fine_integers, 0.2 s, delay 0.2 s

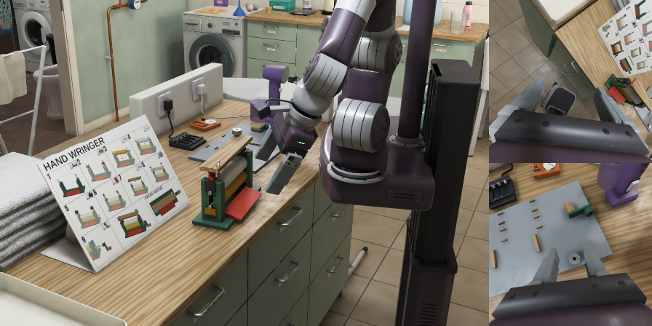R 323 -672 96, 55 -28 -79, -46 -89 0, 47. L 231 366 360, 45 -8 -89, 36 -90 25, 94. Base. Camera 80 1403 836, 17 -90 -40, -98 -19 0
32296,-67153,9560,27496,-6782,9530,4718,23121,36636,36006,28305,6202,6417,9400,0,0,0

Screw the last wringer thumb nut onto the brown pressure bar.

32211,-67270,8303,27491,-6774,9529,4718,23117,36695,35983,28293,6206,6402,9400,-6,-3,0
